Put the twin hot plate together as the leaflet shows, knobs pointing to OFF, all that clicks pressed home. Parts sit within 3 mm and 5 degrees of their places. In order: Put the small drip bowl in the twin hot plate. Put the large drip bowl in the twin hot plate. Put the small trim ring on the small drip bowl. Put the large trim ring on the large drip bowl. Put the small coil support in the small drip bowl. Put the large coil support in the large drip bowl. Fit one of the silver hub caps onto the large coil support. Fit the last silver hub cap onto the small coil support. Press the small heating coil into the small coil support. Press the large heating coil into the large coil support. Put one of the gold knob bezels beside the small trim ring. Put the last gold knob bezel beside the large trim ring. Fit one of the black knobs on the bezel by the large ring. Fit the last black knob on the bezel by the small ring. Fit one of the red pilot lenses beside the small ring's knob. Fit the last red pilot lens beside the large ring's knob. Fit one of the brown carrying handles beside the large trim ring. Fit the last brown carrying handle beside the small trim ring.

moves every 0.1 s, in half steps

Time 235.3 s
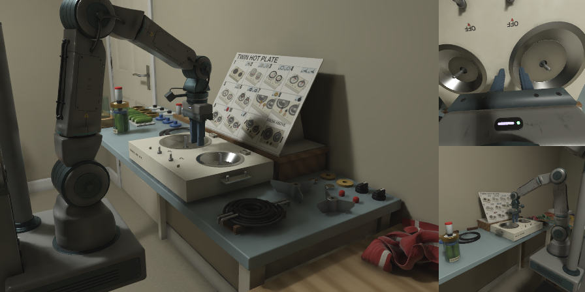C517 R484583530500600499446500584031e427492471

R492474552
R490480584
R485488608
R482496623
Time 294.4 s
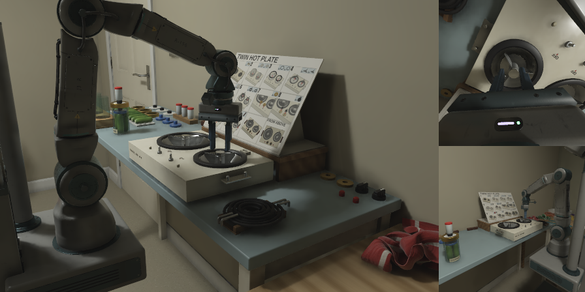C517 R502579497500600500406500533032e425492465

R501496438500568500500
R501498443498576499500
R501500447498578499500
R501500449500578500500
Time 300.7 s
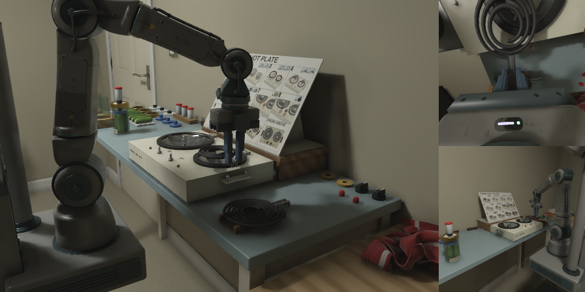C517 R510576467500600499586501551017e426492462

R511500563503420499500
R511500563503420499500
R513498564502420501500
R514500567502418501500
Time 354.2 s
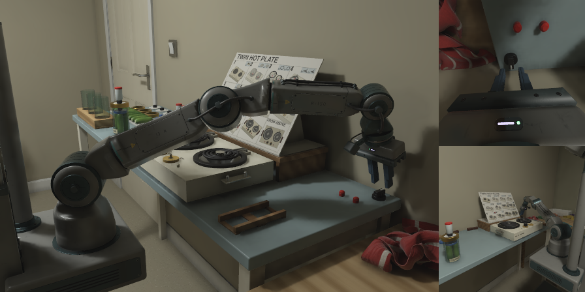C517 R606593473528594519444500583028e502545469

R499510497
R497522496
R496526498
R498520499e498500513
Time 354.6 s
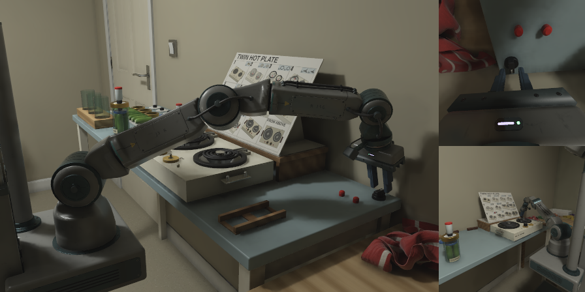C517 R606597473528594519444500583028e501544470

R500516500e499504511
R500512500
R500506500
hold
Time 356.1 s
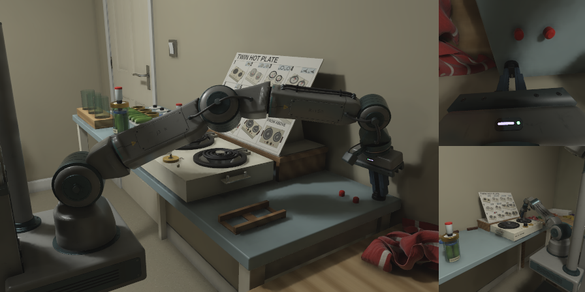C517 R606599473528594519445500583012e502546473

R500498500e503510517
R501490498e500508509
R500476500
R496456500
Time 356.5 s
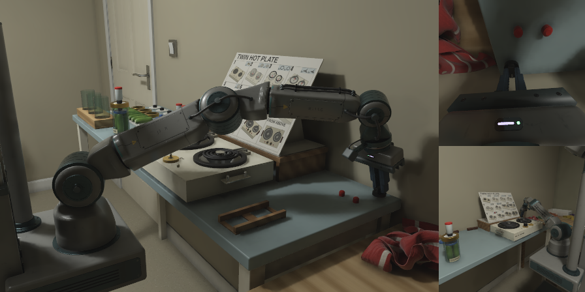C517 R605596473528594519445500583012e502547475

R493438501
R473422505
R449414508
R421422515
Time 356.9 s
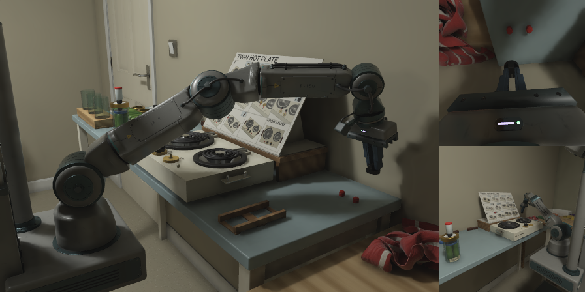C517 R598579474529594519445500583012e497538476

R399444520
R383470520e389396557
R376486521
R376496521
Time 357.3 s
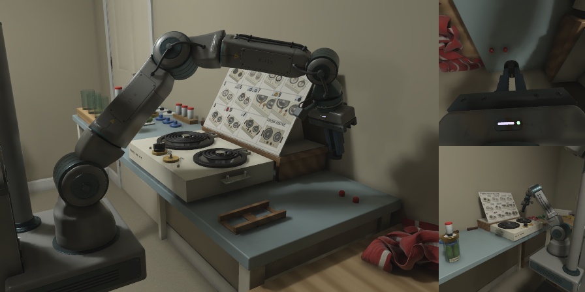C517 R573574479529594519445500584012e474515487

R377500520
R377500520497500501500
R378500520
R378498522
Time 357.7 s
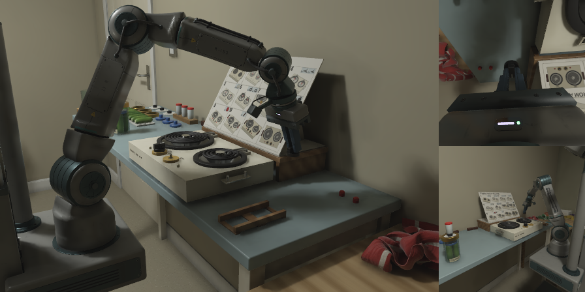C517 R547574484529594519445501584012e449500485

R378498520
R379498519
R386500520
R386500520
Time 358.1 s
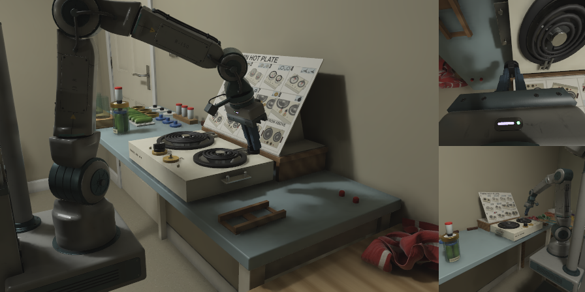C517 R522574488529594519445500584012e426492463

R383500520
R381498520
R378498521
R378498521
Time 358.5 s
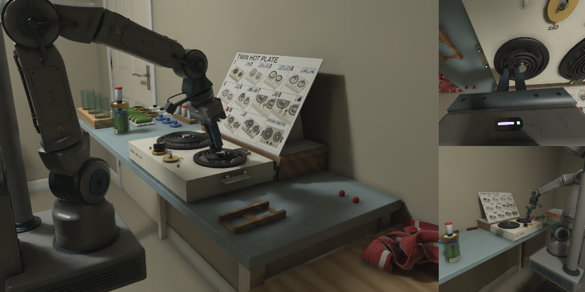C517 R497574493529594519445500584012e412495436

R379498519
R388502519
R401504516499502502500e469528445
R422506513e496526445
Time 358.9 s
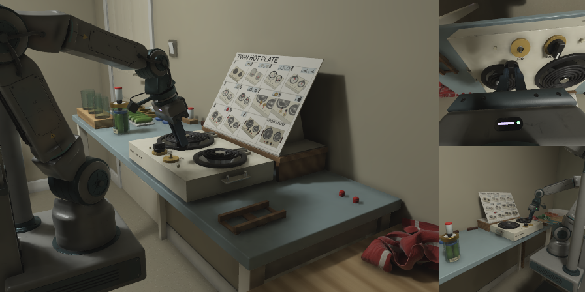C517 R474575497530594518446501584012e401501423

R446508509e508518461
R471508506e504508482
R489504504
R497502501
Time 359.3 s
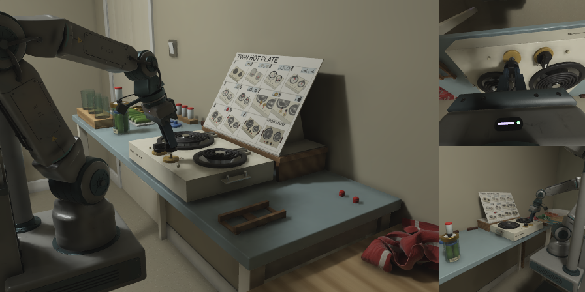C517 R468576498529594518446500584012e401503418

hold
hold
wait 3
R498504499
R497508501
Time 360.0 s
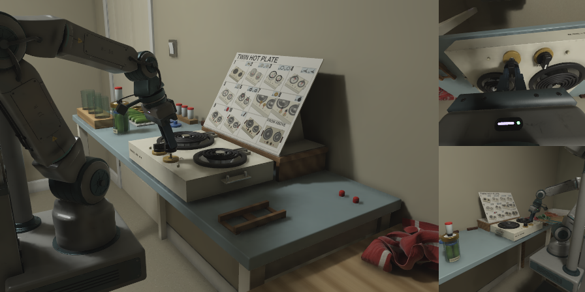C517 R468577498529594518446500584012e401503418

R497508501
R498506499
R500508500
R500512500
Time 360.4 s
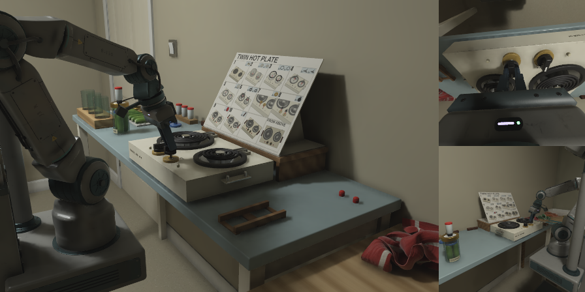C517 R468578498529594518446500584012e401503418

hold
hold
hold
R498504499
R498508499
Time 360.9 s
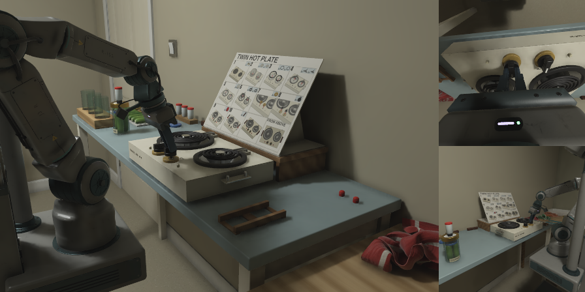C517 R468579498529594519446500584012e401503418

R498510499
R500510500
R498512499
R498512499
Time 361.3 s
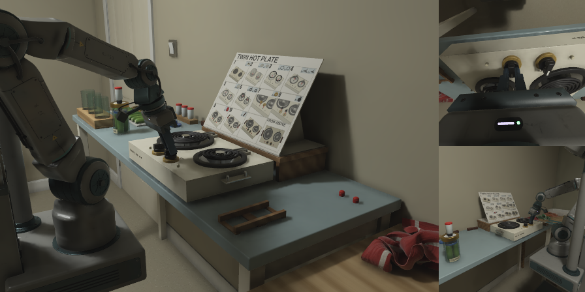C517 R468581498529594519446500584012e401503419

R498516499
R498520499
hold
hold
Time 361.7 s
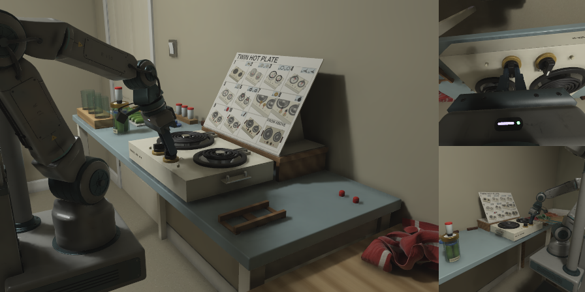C517 R468581498530594519446500584012e401503419

R498510499
R498502499
R498498499
hold
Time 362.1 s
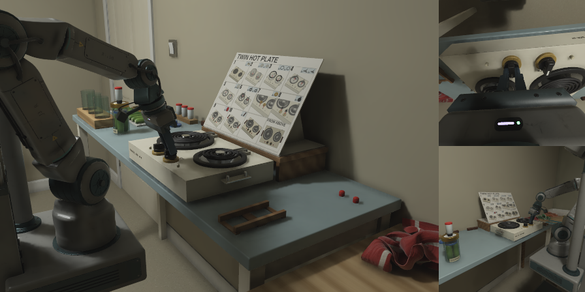C517 R468581498529594519446500584012e401503419

R498498499
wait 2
R498506499
R498514499
R498520499
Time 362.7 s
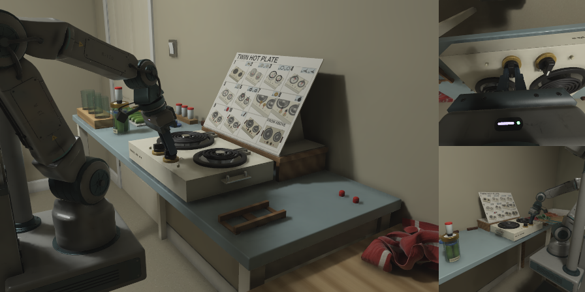C517 R468581498529594519446500584012e401503419

R498526499
hold
hold
R498512499
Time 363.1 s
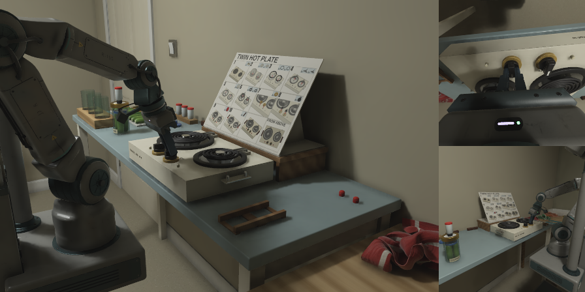C517 R468582498529594519446499584012e401502419

R498500499
R498496499
R498494499
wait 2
R500500500500500500500
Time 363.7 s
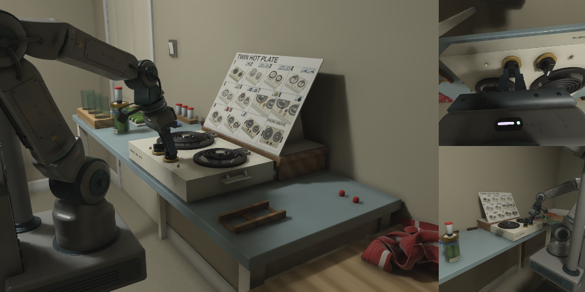C517 R468582498529594519446499584012e401503419

hold
hold
hold
R500500500500500500512
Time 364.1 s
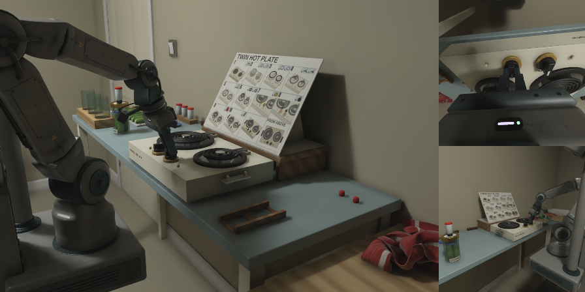C517 R468582498529594519446499584012e401503419

hold
hold
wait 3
R500496500
R500486500e500488500
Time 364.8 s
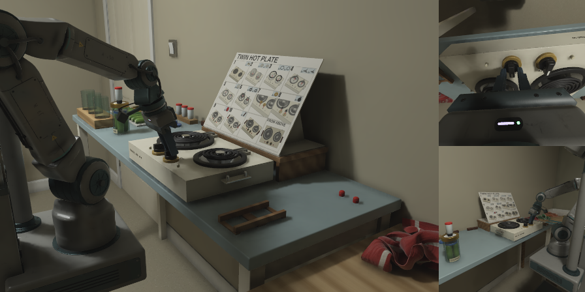C517 R468581498529594519446499584024e401503419

R498472499e500472500
R500466500e500464500
R500476500e502472501
R500490500
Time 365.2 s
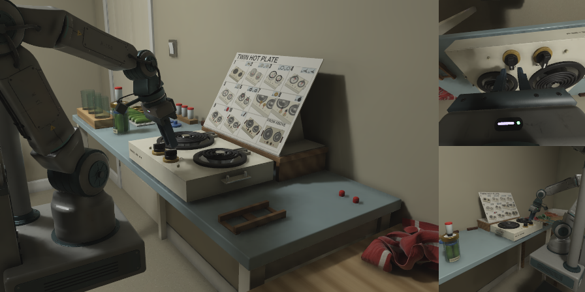C517 R468575498529594519446499584024e401497419

hold
hold
hold
R521500494500500500507
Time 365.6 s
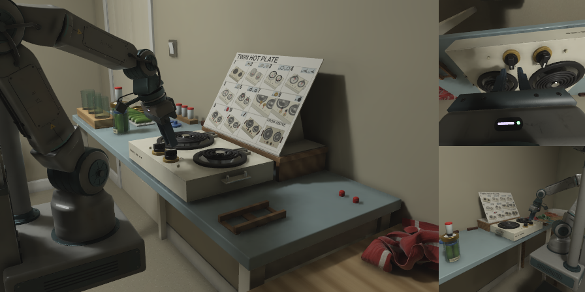C517 R468575498529594519446499584024e401497419

R546500489499500502500
R572500484498500504500
R590500480496500505500
R606500474496500505500
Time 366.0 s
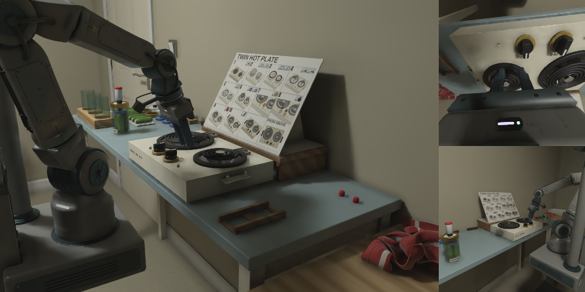C517 R482575495526595518446499584031e407493426

R617500471495500506500
R620500470495500506500e568472585
R616502472495500506500e567476604
R599502475495500506500e553482619
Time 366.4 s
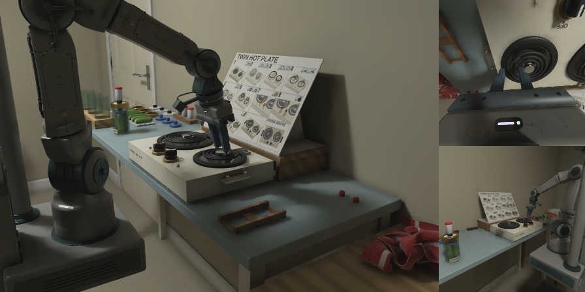C517 R506576488521597515446499584031e421487444

R579500481496500505500
R568496484496500505500e531504669
R573496482496502505500e549520673
R586502480496500505500e580536642
